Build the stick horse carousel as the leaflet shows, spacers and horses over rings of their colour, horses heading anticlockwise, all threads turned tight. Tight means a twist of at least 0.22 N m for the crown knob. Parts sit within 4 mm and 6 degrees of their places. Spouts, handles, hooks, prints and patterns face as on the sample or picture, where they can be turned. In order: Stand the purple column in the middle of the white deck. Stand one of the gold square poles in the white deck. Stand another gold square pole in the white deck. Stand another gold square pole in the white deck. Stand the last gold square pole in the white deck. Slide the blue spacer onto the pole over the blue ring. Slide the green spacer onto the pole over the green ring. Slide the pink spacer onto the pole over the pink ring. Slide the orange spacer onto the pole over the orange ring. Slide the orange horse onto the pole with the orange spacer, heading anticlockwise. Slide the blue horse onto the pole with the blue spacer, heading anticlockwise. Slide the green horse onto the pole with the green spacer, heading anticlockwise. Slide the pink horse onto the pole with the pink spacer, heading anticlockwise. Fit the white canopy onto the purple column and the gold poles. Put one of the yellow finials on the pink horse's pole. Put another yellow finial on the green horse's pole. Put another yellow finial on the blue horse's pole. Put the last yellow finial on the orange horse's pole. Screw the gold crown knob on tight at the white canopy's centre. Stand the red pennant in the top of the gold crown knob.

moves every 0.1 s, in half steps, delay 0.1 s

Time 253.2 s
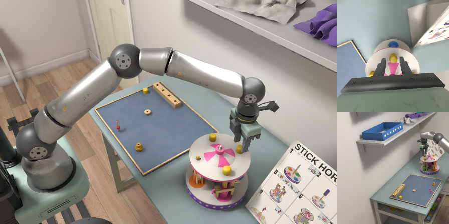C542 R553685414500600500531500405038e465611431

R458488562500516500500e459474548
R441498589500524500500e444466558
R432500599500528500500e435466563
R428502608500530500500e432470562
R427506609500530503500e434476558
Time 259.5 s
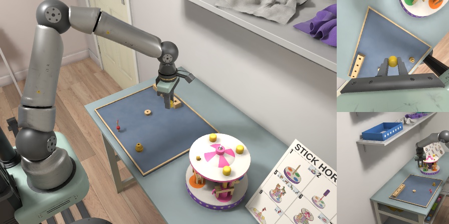C542 R494684467500600501462501407024e412587458

R546502380500474500500
R546504380500476500500e553500463
R547504379499474498500
R547504379499474498500
R547502379500474500500
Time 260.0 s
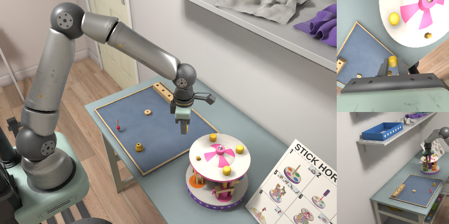C542 R508685431501600501489501401024e427586446

R542504391498476501500
R536502409499480498500e545514470
R522500442499488498500
R510500471
R504500489500498500500
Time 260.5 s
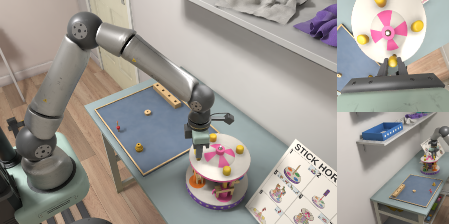C542 R517686407500600501506501400024e440589436

R502500496500498500500
R502500499
hold
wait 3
R497506500
R494512500
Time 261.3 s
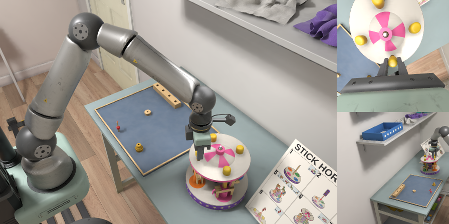C542 R518686406500600501507501400024e441589435

R497514500
R500514500
R500516500
R500514500
R500514500
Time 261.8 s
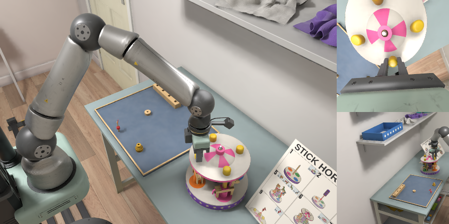C542 R517690406500600501507501400024e442590435

R500512500
R500508500
hold
hold
R500502500500500500514
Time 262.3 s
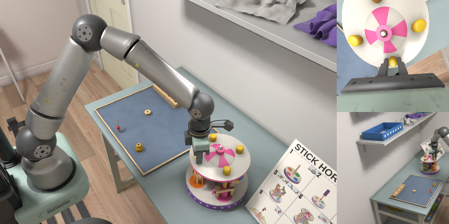C542 R517692406500600501506501400024e443590436

R500500500
hold
hold
hold
hold
R500488500
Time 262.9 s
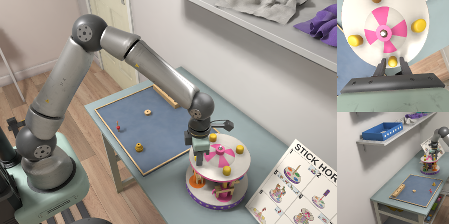C542 R517692406500600501506501400038e443590435

R498472501
R495458504
R489452509500498500510
R467468526500490500500
R442492546498484501500
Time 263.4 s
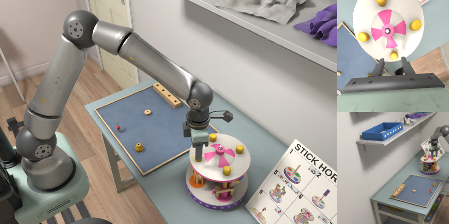C542 R516684407501600501507501400048e438587434

R422514563498480501500e434470509
R413532571500476500500e433472507
R410552573500476500500
R415564569500478500500
R419570568500478500500
